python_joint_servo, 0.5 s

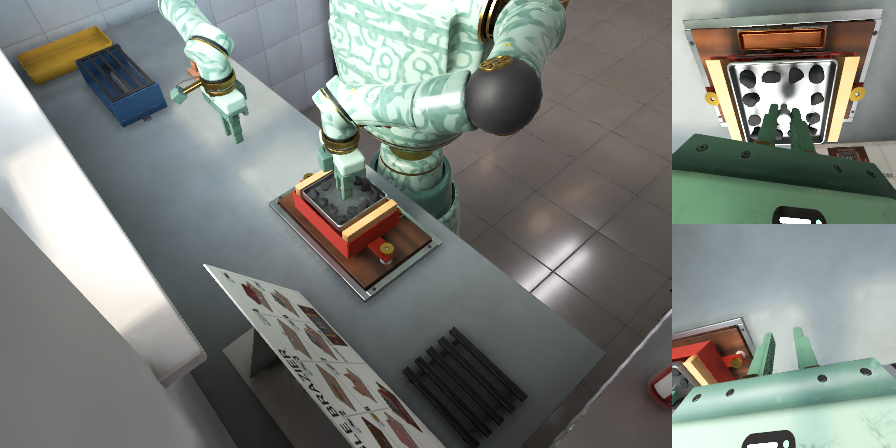R joints 85 55 -84 124 116 -110 116, 404 -223 150, 0 -1 -100, -22 -98 0, 27. L joints 111 21 -117 119 112 -77 89, 374 66 130, 0 0 -100, 46 89 0, 17. Torso joints 310. Base. Camera 865 490 828, -46 -42 -78, -63 78 -5
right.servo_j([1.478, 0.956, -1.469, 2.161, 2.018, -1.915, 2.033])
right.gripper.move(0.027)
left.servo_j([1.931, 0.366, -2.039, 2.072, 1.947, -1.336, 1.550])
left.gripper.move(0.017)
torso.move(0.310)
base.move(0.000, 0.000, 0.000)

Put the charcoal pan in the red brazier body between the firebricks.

left.servo_j([1.829, 0.346, -2.084, 2.029, 1.814, -1.292, 1.557])
left.gripper.move(0.000)
